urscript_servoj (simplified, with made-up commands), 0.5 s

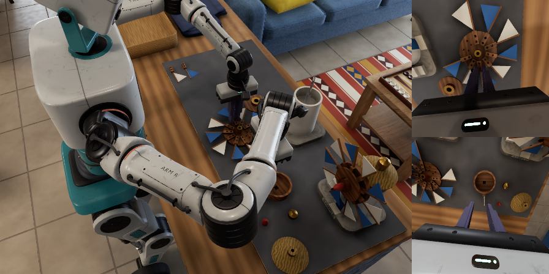R joints 122 61 -123 114 -78 81 47, 410 -301 980, 0 0 -100, 0 -100 0, 38. L joints 93 6 -108 80 97 -73 -19, 463 -17 872, 0 0 -100, -100 3 0, 11. Torso joints 381. Base. Camera 78 -694 1770, 23 56 -79, 92 -38 -1
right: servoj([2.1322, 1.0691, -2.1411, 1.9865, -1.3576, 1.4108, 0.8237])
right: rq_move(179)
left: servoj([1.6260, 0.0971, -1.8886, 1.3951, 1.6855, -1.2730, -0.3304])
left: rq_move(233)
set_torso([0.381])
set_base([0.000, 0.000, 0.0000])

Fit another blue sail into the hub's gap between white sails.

right: servoj([2.1316, 1.0685, -2.1412, 1.9849, -1.3578, 1.4109, 0.8227])
left: servoj([1.6006, 0.0955, -1.8991, 1.3837, 1.6660, -1.2563, -0.3428])
left: rq_move(255)
